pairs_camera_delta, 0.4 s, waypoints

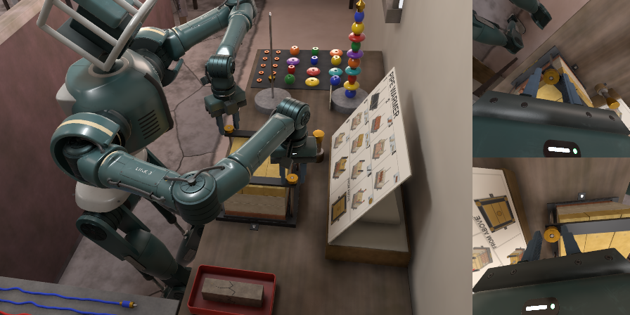R 146 52 1104, 8 73 68, -100 3 9, 38. L -22 -90 1279, 9 74 67, 89 -37 28, 38. Base. Camera 955, -9 -73 -68

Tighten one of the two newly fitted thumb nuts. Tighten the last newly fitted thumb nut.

R: position x=+0 y=+0 z=+0 rotation rx=-4.6 ry=-37.4 rz=-35.2 | L: position x=+0 y=+0 z=+1 rotation rx=-4.9 ry=-37.6 rz=-34.6 | base forward=+0 left=+0 turn_left=+0.0
